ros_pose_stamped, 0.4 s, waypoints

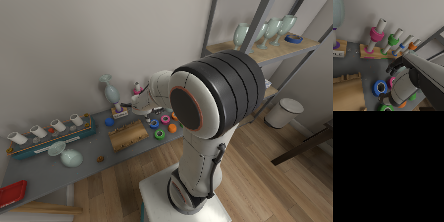R 513 -19 99, -1 1 -100, 75 -66 -1, 79, tips 21 16 177, 34 116 178, 9 116 178, -14 57 94, -30 56 85. Base. Camera 10 123 763, 58 -28 -76, -44 -90 0
pose: {position: {x: 0.5133, y: -0.0188, z: 0.0994}, orientation: {x: -0.912, y: -0.409, z: 0.001, w: 0.004}}
gripper: {position: 0.0789}
thumb: {thumb_x: 0.0214, thumb_y: 0.0162, thumb_z: 0.1768}
index: {index_x: 0.0336, index_y: 0.1165, index_z: 0.1778}
middle: {middle_x: 0.0087, middle_y: 0.1162, middle_z: 0.1778}
ring: {ring_x: -0.0140, ring_y: 0.0568, ring_z: 0.0937}
little: {little_x: -0.0300, little_y: 0.0558, little_z: 0.0848}
base: {forward: 0.0000, left: 0.0000, turn_left: 0.000}

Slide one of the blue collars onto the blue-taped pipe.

pose: {position: {x: 0.5068, y: -0.0193, z: 0.0482}, orientation: {x: -0.908, y: -0.419, z: 0.004, w: 0.003}}
gripper: {position: 0.0792}
thumb: {thumb_x: 0.0215, thumb_y: 0.0160, thumb_z: 0.1768}
index: {index_x: 0.0336, index_y: 0.1161, index_z: 0.1778}
middle: {middle_x: 0.0086, middle_y: 0.1164, middle_z: 0.1778}
ring: {ring_x: -0.0137, ring_y: 0.0568, ring_z: 0.0939}
little: {little_x: -0.0305, little_y: 0.0555, little_z: 0.0842}
